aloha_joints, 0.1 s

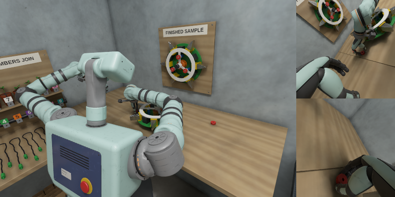R joints 109 12 -71 72 81 -87 87, 566 187 864, 0 0 -100, 90 43 0, 19, tips 12 22 104, 20 53 105, 5 54 105. L joints 115 116 -77 113 143 -79 11, 468 368 1019, -1 -1 -100, -82 57 0, 49, tips 13 -9 104, 20 -70 105, 5 -70 105. Torso joints 118. Base. Camera -178 -394 1363, 77 49 -41, 49 -87 -11
[1.999, 2.033, -1.349, 1.971, 2.489, -1.376, 0.190, 0.60, 0.013, -0.009, 0.104, 0.020, -0.070, 0.105, 0.005, -0.070, 0.105, 1.905, 0.207, -1.233, 1.263, 1.421, -1.517, 1.517, 0.23, 0.012, 0.022, 0.104, 0.020, 0.053, 0.105, 0.005, 0.054, 0.105, 0.118, 0.000, 0.000, 0.000]

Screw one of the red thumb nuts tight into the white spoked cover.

[1.999, 2.033, -1.349, 1.971, 2.489, -1.376, 0.190, 0.60, 0.013, -0.009, 0.105, 0.020, -0.070, 0.105, 0.005, -0.070, 0.105, 1.905, 0.207, -1.233, 1.264, 1.421, -1.517, 1.517, 0.05, 0.014, 0.033, 0.102, 0.019, 0.047, 0.104, 0.005, 0.049, 0.104, 0.118, 0.000, 0.000, 0.000]
